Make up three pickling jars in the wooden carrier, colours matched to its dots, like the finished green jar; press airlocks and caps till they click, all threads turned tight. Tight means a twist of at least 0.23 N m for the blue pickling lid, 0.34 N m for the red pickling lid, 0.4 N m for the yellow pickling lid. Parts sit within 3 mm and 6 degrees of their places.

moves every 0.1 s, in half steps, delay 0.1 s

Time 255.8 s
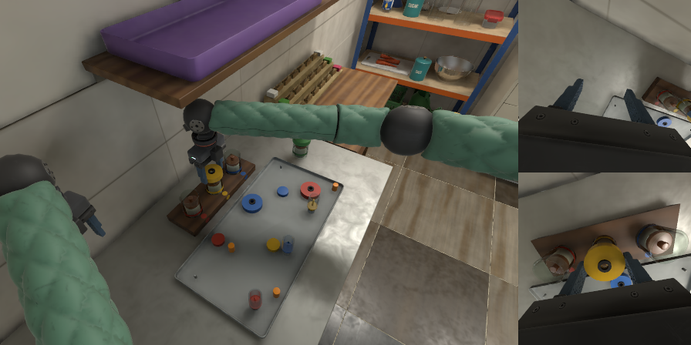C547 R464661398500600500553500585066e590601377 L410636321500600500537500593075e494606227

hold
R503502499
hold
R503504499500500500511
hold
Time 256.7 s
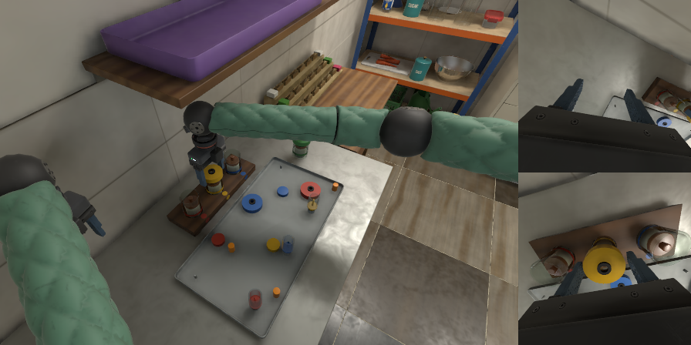C547 R464662398501600500553500585077e590601377 L410636321500600500537500593075e494606227

R505468498
R510462497
R520462497
R549470500
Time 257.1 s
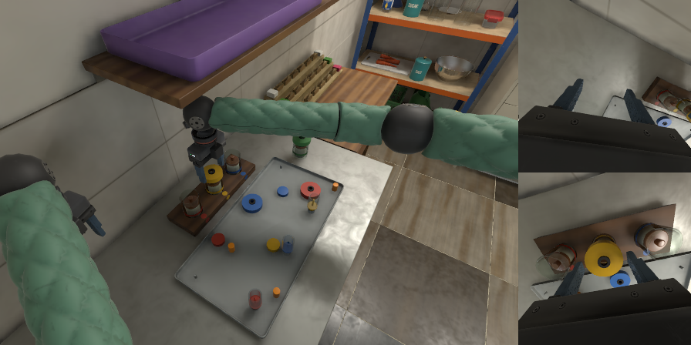C547 R464657398500600500553500585077e591600378 L410636321500600500537500593075e494606227

R580484500499500502503e556514542
R603498500
R612508500
R613512498
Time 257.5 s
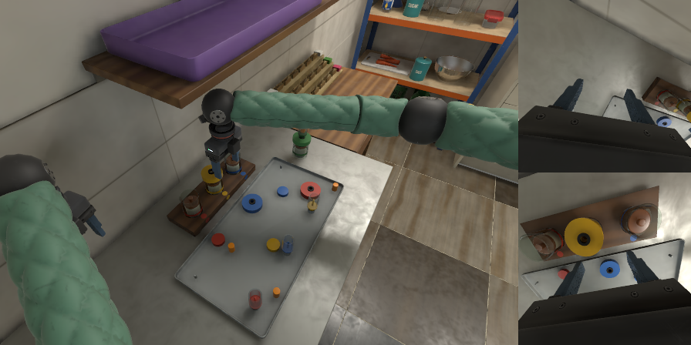C547 R479654398499600500553500585078e608602390 L410636321500600500537500593075e494606227

R611518497
R609522496e585522530
R611524497499500497503e588516527
R613524498
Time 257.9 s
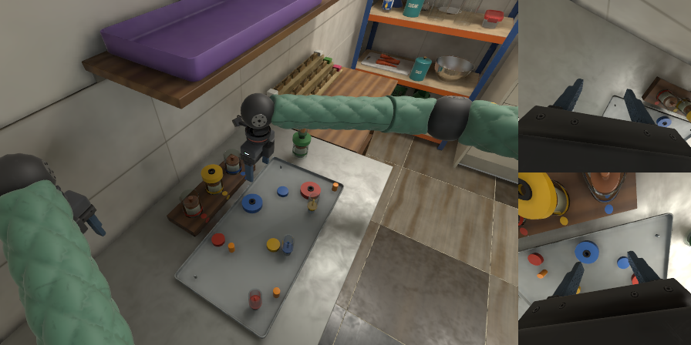C547 R503658398499600500553500585080e631608399 L410636321500600500537500593075e494605227

R610528499
R608532498500500500500
R605534497
R598538498
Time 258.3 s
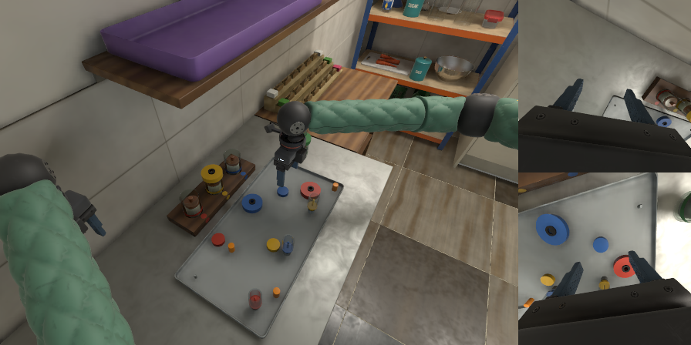C547 R526664399499600500553500585083e654610405 L410636321500600500537500593075e494605227

R579538497500502500503
R548532498e530506501
R522526498
R508512497
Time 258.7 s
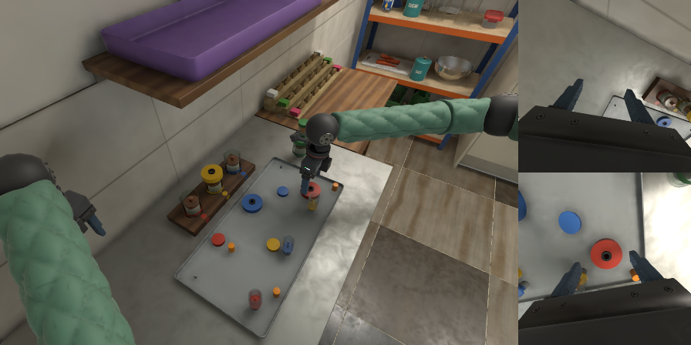C547 R543672399499600501554500584086e670611407 L410636321500600500537500593075e494605227

hold
R501496498
hold
hold
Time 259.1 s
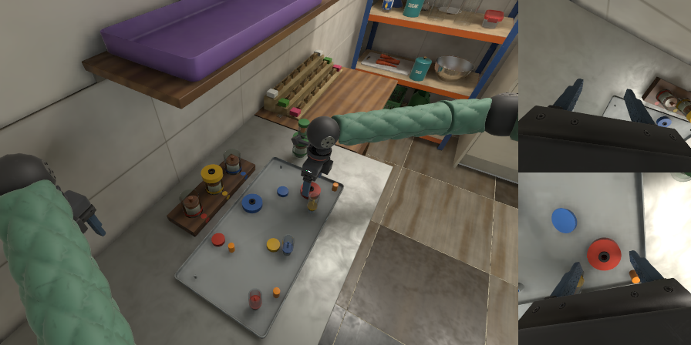C547 R544674399499600500554500584086e671611407 L410636321500600500537500593075e494605227

hold
hold
hold
R499496497
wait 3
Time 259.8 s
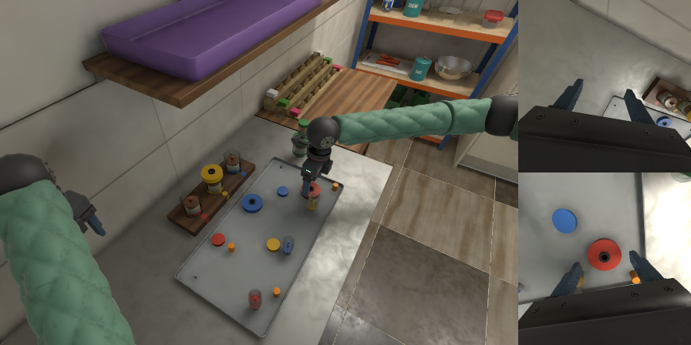C547 R543674399499600500554500584086e671611407 L410636321500600500537500593075e494605227

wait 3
R499504497
R499514497499498497500
R501524496
R501530496
R501528496
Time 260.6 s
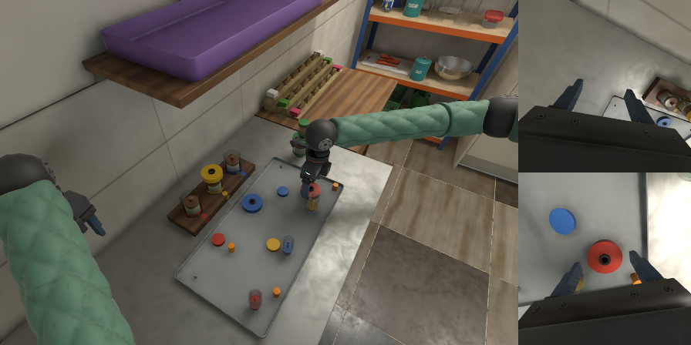C547 R543678399500600500553500585086e670613406 L410636321500600500537500593075e494605227

R501518498
R501506498
hold
R501496498500500500477
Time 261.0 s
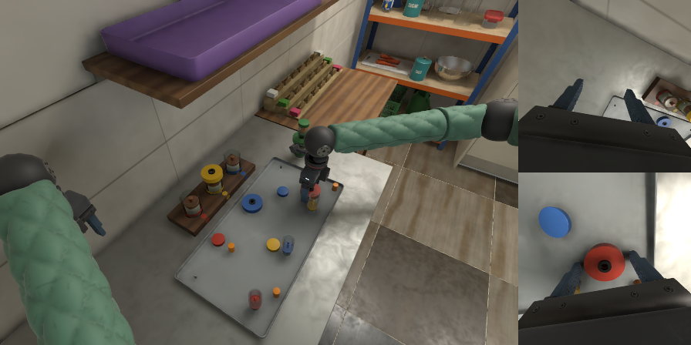C547 R543683399501600500553500585086e670615406 L410636321500600500537500593075e494605227

hold
hold
hold
hold
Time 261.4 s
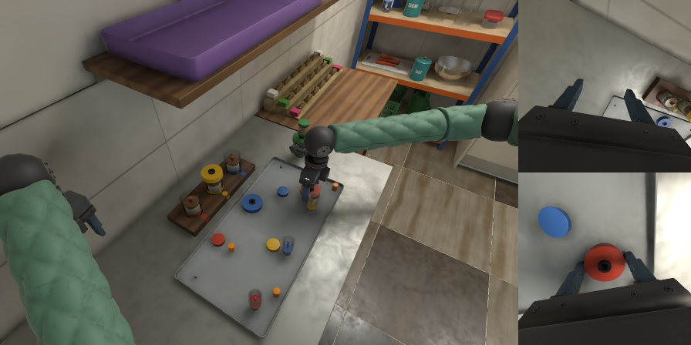C547 R543683399501600500553500585065e670615406 L410636321500600500537500593075e494605227

hold
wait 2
R499484497500500500495
R493470495
R471454491
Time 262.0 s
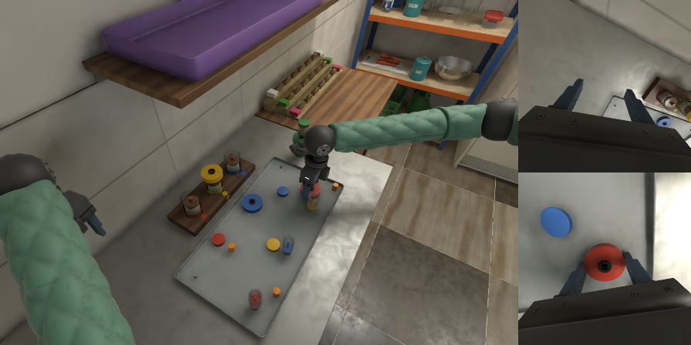C547 R543682399501600499553500585066e670614406 L410636321500600500537500593075e494605227

R448446484
R425446478
R410450477e396498484
R401454473502500501500e386496478
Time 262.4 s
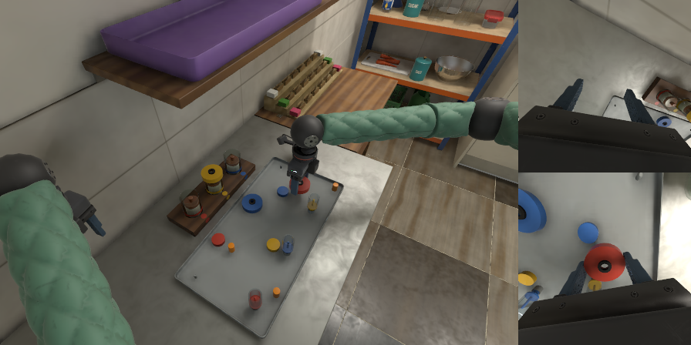C547 R530671396501600499553500585065e660613405 L410636321500600500537500593075e494605227

R401460473e386496474
R403464474
R400464475
R398468474
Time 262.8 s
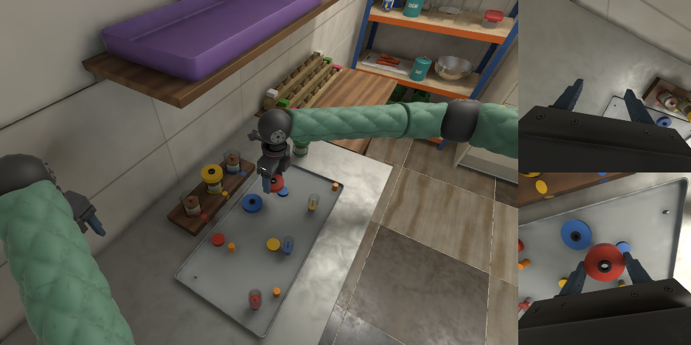C547 R509663391501600500553500585065e638612401 L410636321500600500537500593075e494605227

R399472472
R399474472
R397476472
R395476471
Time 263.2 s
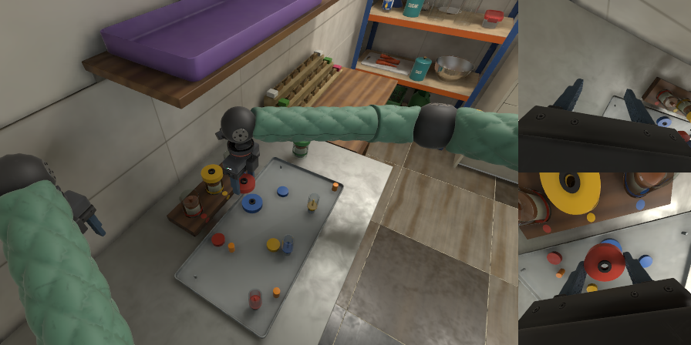C547 R486658385501600499553500585065e616609392 L410636321500600500537500593075e494605227

R397478472e378468427
R396482474e378464419
R396486474e376462407
R408494476
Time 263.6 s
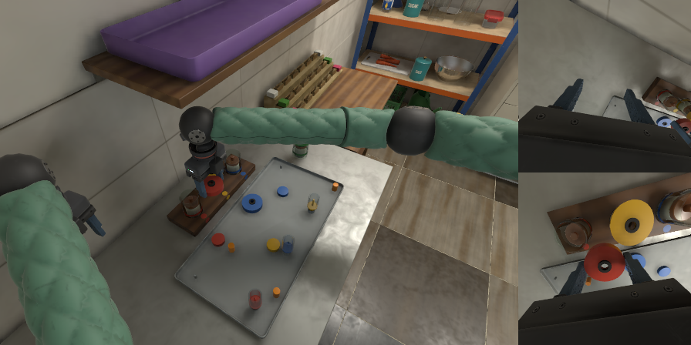C547 R464654380501600499553500585065e594603379 L410636321500600500537500593075e494605227

R424500480
R456508487
R483514493
R497510501
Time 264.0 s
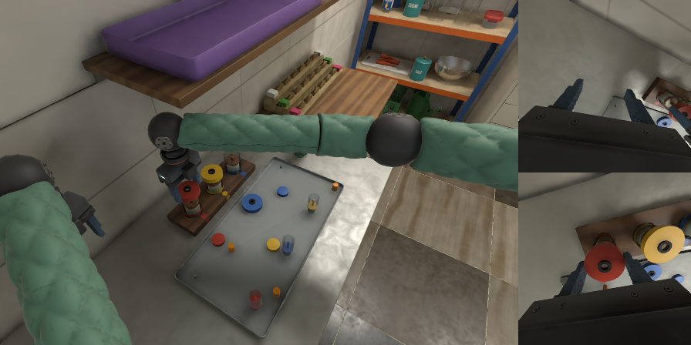C547 R450656376501600500553499585065e578597365 L409636320500600501538500593075e494606227

hold
hold
hold
hold
hold
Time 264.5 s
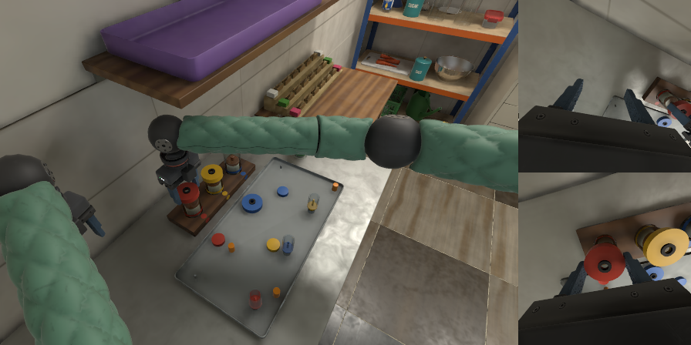C547 R449657376500600500553500585065e577598364 L410636320500600500537500593075e494606226

hold
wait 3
R506500500
R508504501
R506510502
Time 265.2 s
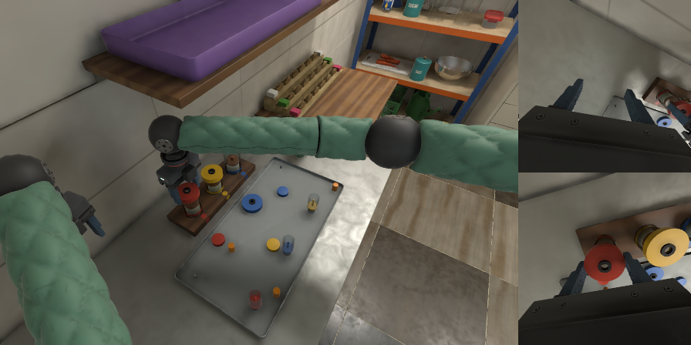C547 R449657376500600500553500585065e577598364 L410636320500600500537500593075e494606227

R504512500
R503514497
R503512499
R504514500
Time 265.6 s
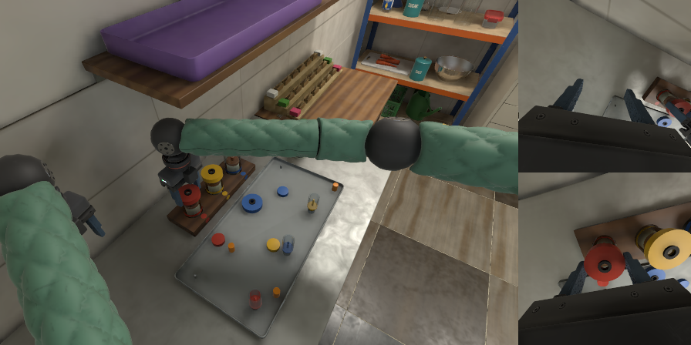C547 R449659376500600499553500585065e577599364 L410636320500600500537500593075e494606227

hold
hold
hold
R504504500
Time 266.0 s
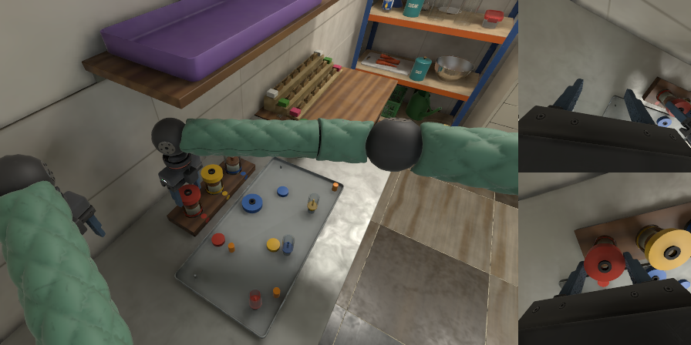C547 R449660376499600499553501585065e577599364 L410636320500600500537500593075e494605227

R504494500
R504484500
R505476498
R505478498
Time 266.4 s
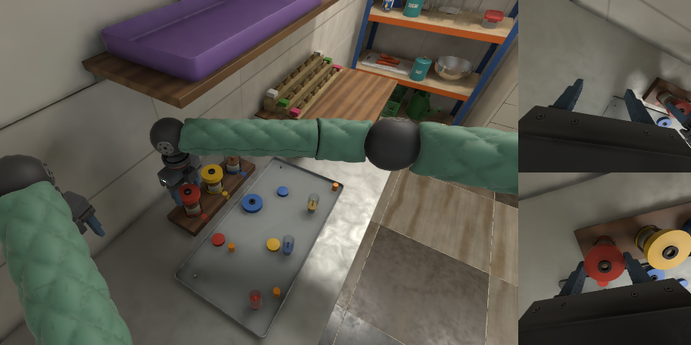C547 R449659376501600500553500585065e577599364 L409637321500600500537500593075e494605227

hold
hold
hold
hold
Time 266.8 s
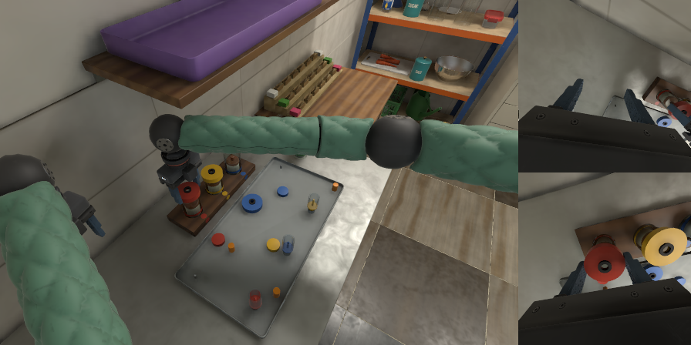C547 R450657376500600500553500585065e577598364 L410636320500600501537500593075e494606226

hold
hold
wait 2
R504496500
R506496500
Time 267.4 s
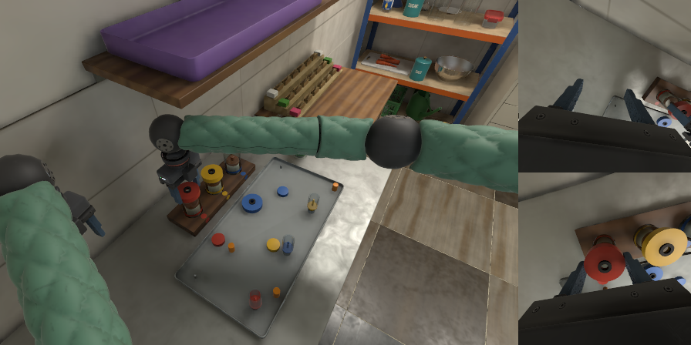C547 R449657376500600500553500585065e577598364 L410636320500600500537500593075e494606227

R506496500
hold
hold
R503500499
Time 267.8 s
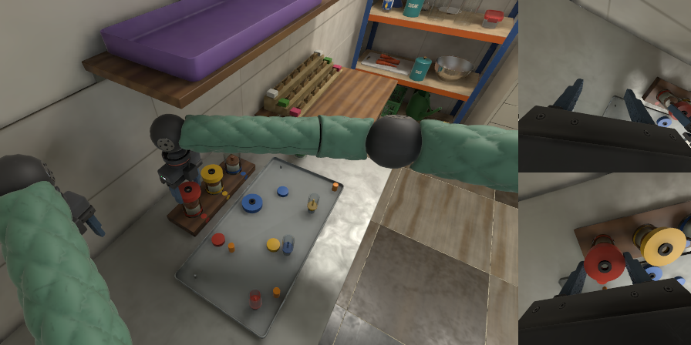C547 R450657377500600500553500585065e578599365 L410636321500600500537500593075e494606227

R501504498
R501510496
R503514497
R504516500
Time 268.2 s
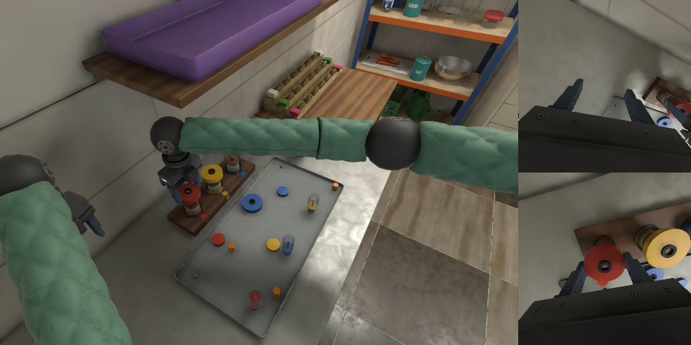C547 R450659376500600500553500585065e577599364 L410636320500600500537500593075e494606227

R503514499
hold
R504512500
hold
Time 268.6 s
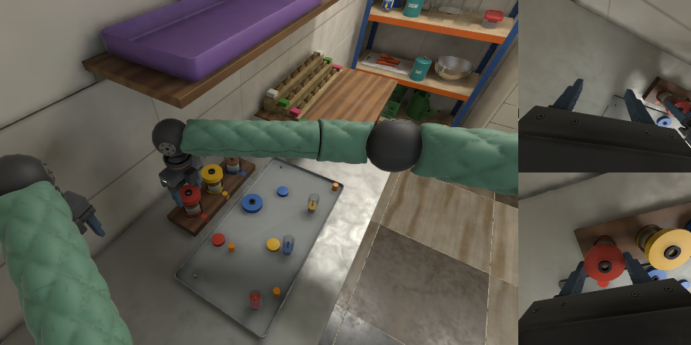C547 R450660376499600499553501585065e577600364 L410636320500600501537500593075e494605227

hold
R504502501
R506492502
R504482500
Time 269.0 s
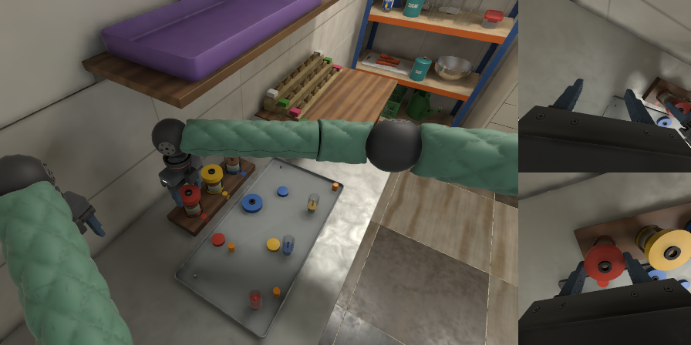C547 R449660376500600499553501585065e577600363 L410636321500600500537500593075e494605227

R504476500
R505478498
hold
hold
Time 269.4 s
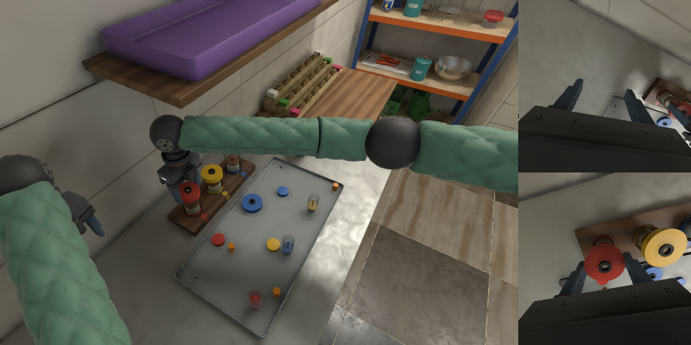C547 R450657376500600500553500585065e578599364 L409636320500600501537500593075e494606227

hold
hold
hold
hold
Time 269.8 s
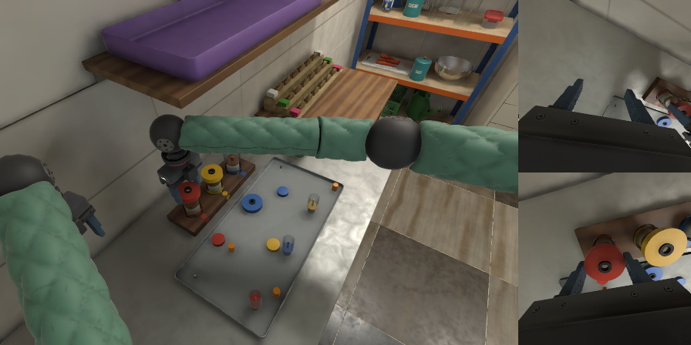C547 R450657376500600500553500585065e577599364 L409636321500600500537500593075e494606227

hold
R503500499
R501504498
R499510497
R501514498
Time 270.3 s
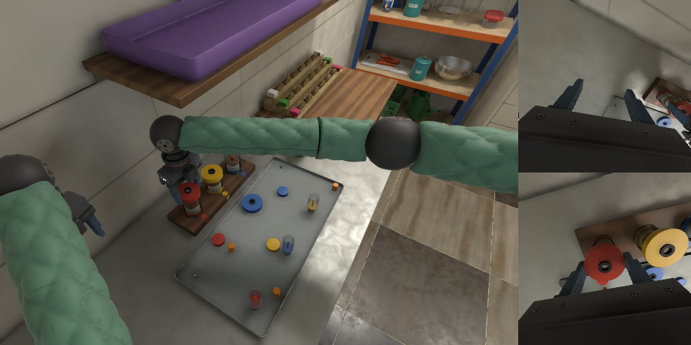C547 R449658376500600500553500585065e577599364 L410636320500600500537500593075e494606227

R505516498
R505516498e474496468
R504514500
hold
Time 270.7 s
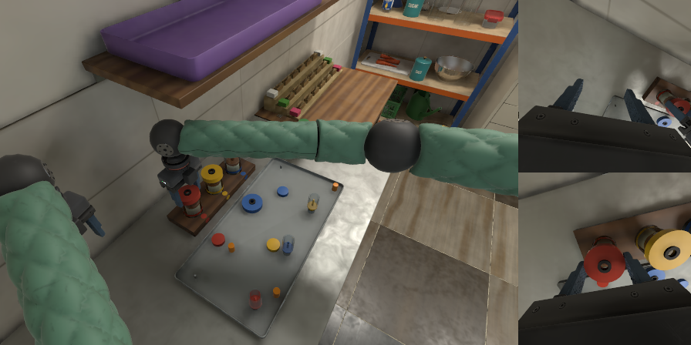C547 R449661376501600501553499585066e576599363 L410636320500600501537500593075e494605227

R504504501
hold
R504504501500500500512
hold
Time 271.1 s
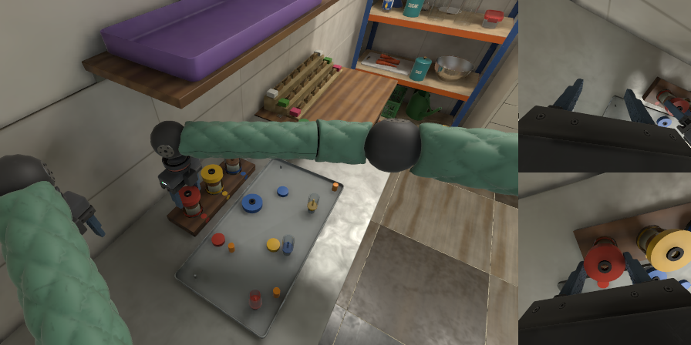C547 R449661376500600500553500585065e576599363 L410636320500600500537500593075e494605227

hold
hold
R505492498
R505480498
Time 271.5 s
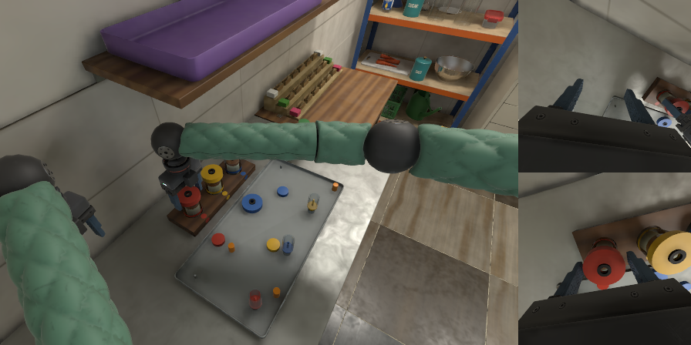C547 R449663376501600500553500585077e576600362 L409637321500600500537500593075e494605227

R507470499
R511456500
R523450503
R546462508
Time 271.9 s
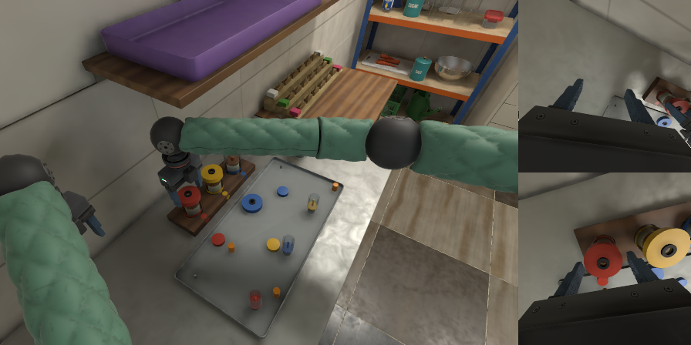C547 R450657376500600500553500585077e578598365 L410636320500600501537500593075e494606226

R572482514500502500503
R588506518e560528548
R596522519497500501505e571534550
R598536518e573538544
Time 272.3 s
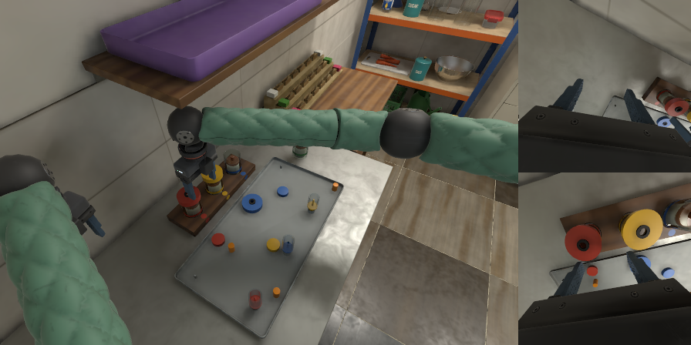C547 R463653379500600501553499585080e591602377 L410636320500600500537500593075e494606227

R593542516
R591550515
R585554515500502500503
R569548510
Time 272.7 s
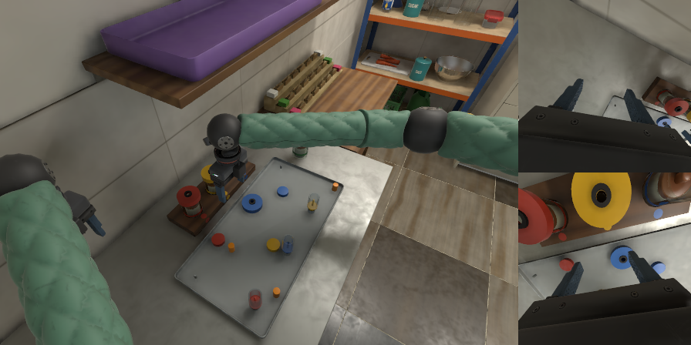C547 R483663383500600500553500585082e611610389 L410636321500600500537500593075e494606227

R557546508
R533534503
R514522501
R505510498
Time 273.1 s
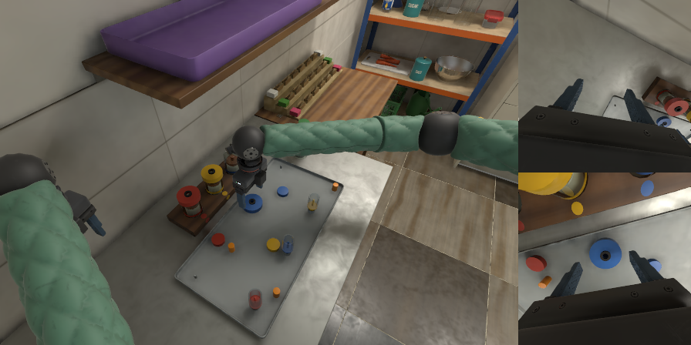C547 R495673385499600500554501584085e622616392 L410636321500600500537500593075e494605227

hold
hold
hold
hold
R499496497
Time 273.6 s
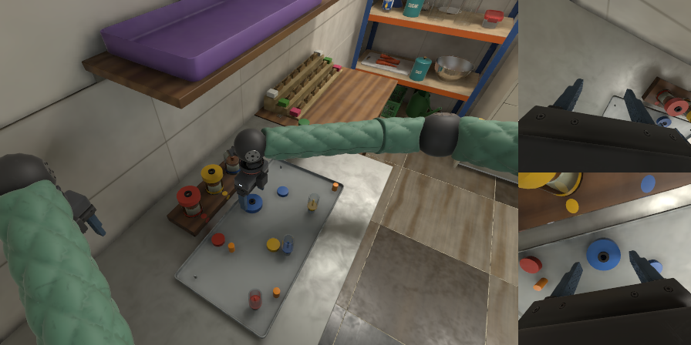C547 R495674386500600500554500584085e623616392 L410636321500600500538500593075e494605227

R497496497
R498496495
hold
hold
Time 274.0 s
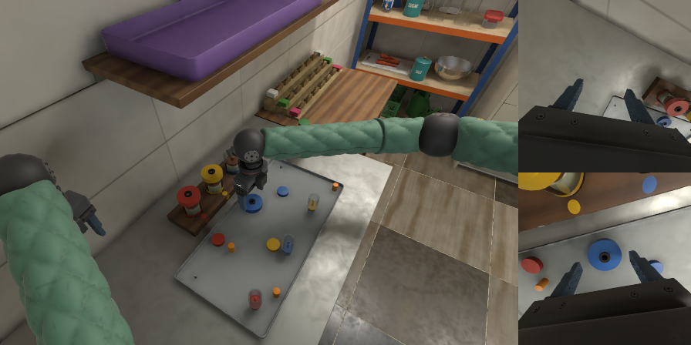C547 R495674385500600500554500584085e623616392 L410636321500600500537500593075e494605227

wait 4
R501504498
R501512498501498498500
R501524498
R501530498
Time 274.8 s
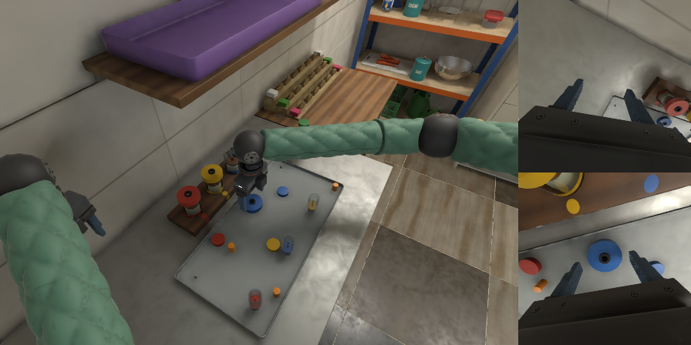C547 R495675385500600500554500584085e622617392 L410636321500600500537500593075e494605227

R503528499
R501518496
R501508496
Re482498491
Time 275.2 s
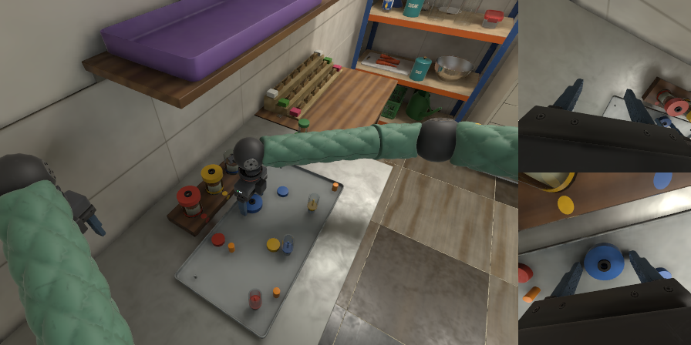C547 R495682386500600500553500585085e622619390 L410636321500600500537500593075e494605227

hold
R501494498500500500478
hold
hold
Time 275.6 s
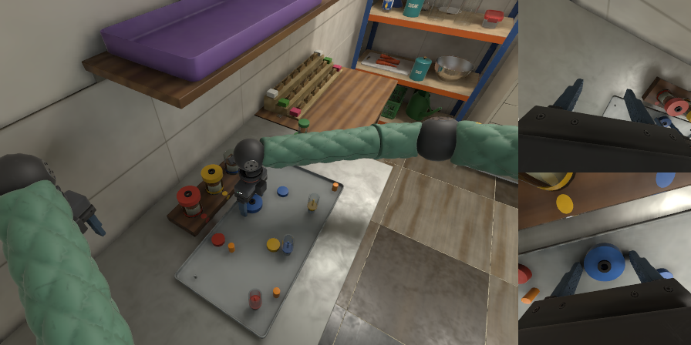C547 R495682385500600500553500585085e622619391 L410636321500600500537500593075e494605227

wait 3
R501498496500500500497
hold
hold
R501486498500500500495
R500470500
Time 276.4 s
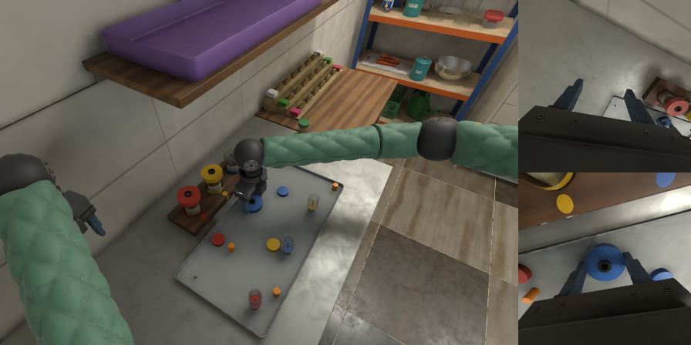C547 R495682385501600500553500585066e622619391 L410636321500600500537500593075e494605227

R496446509
R490428520
R480420539
R473420556
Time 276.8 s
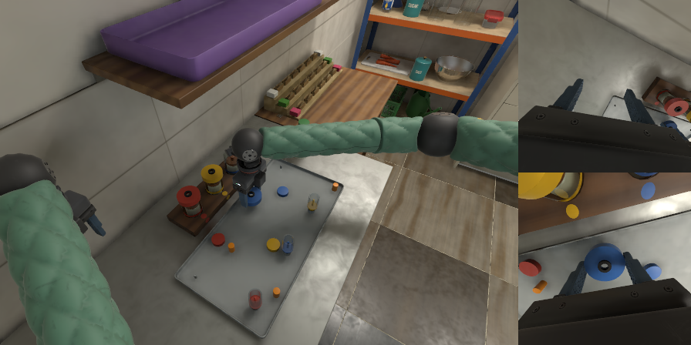C547 R494673388500600500553500585066e621615392 L410636321500600500537500593075e494605227

R465428570
R463438576e435450485
R459448581
R460458583
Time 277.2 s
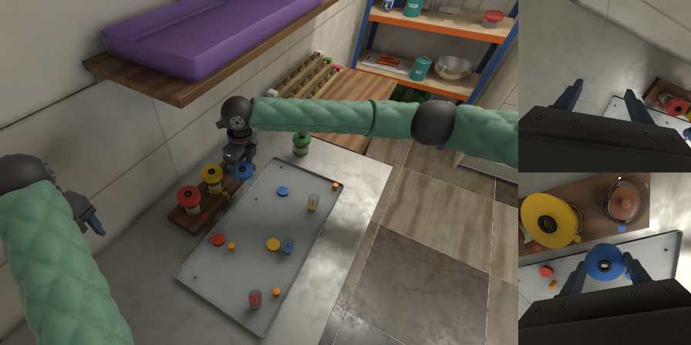C547 R487659402501600499553500585066e614605392 L410636321500600500537500593075e494605227

R464480574
R472494560
R483508536
R494514515
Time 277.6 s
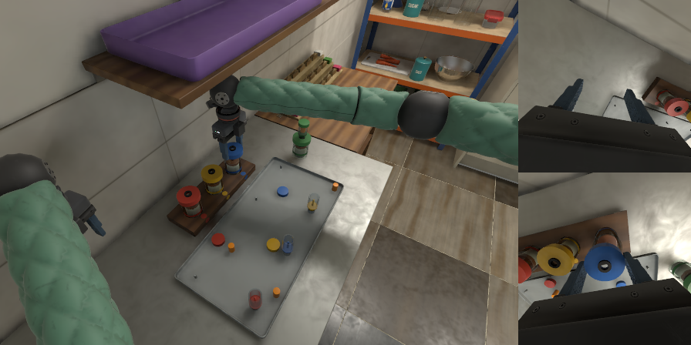C547 R478654419501600499553500585066e603598388 L410636321500600500537500593075e494606227

R499512502
hold
hold
hold
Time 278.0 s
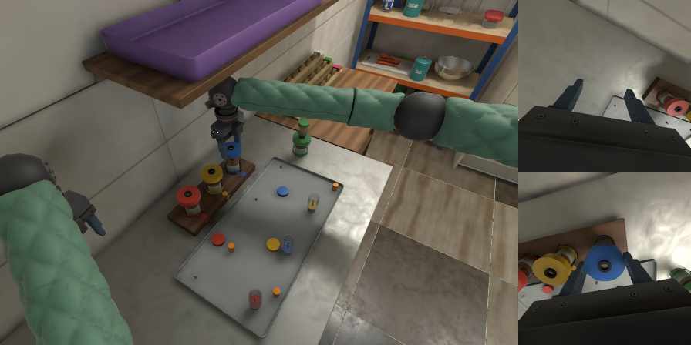C547 R477656421501600500553500585066e601598387 L410636321500600500537500593075e494606227

hold
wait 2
R502500494
R502504494
R502510494
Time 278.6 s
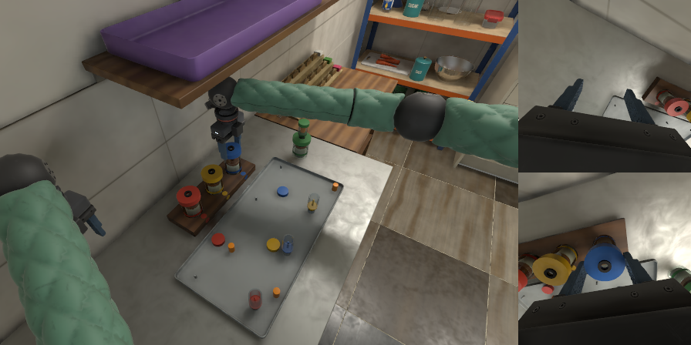C547 R477657421501600500553500585066e601598387 L410636321500600500537500593075e494606227

R501514496
R501516496
R501512496
R501506496
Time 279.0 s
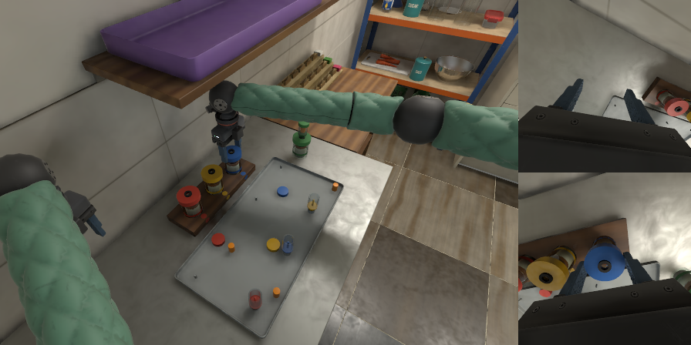C547 R477661421501600500553500585066e601600386 L410636321500600500537500593075e494606227

hold
hold
hold
Le499474519
